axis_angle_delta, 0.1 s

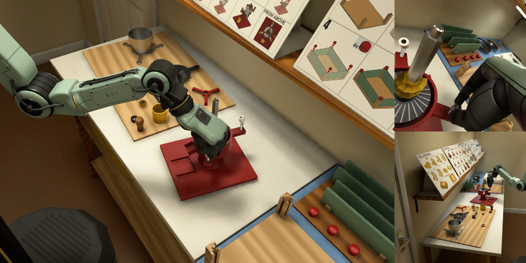R 351 -583 162, 1 -3 -100, 21 -98 3, 3, tips 20 40 148, 21 70 150, 9 54 76, -13 52 68. Base. Camera -205 -892 885, 59 37 -71, 56 -83 3

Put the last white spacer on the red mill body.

position: 0.1 0.1 -0.5; rotation: -0.88 -0.48 -0.02 0.1; gripper: 0.0; thumb: 0.3 1.5 -0.4; index: 0.2 -1.5 -0.5; middle: 0.0 0.0 0.0; ring: 0.0 0.0 0.0
